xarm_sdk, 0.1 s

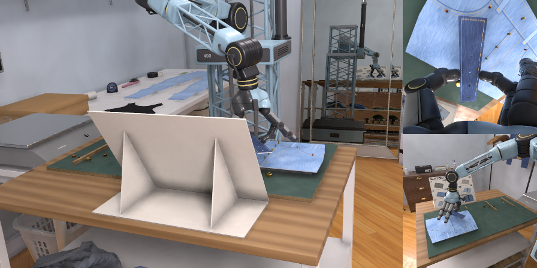R 709 335 80, -4 7 -100, -58 81 9, 37, tips 0 -31 158, 30 111 167, 0 28 160, -30 113 166. Base. Camera 1952 777 520, -86 -43 -29, -43 90 -7
arm.set_servo_cartesian([709.4, 335.4, 79.7, 175.1, 0.3, -144.5])
arm.set_gripper_position(204)
arm.move_thumb(0.0, -31.5, 157.5)
arm.move_index(30.3, 111.1, 167.3)
arm.move_middle(0.0, 28.4, 159.7)
arm.move_ring(-30.3, 113.5, 166.4)
base.move(0.0, 0.0, 0.0)

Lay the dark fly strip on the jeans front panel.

arm.set_servo_cartesian([674.8, 361.9, 79.4, 175.1, 0.3, -160.0])
arm.set_gripper_position(122)
arm.move_thumb(0.0, -29.8, 157.0)
arm.move_index(30.3, 111.0, 167.4)
arm.move_middle(0.0, 25.5, 158.7)
arm.move_ring(-30.3, 116.1, 164.3)
base.move(0.1, 0.0, 0.0)
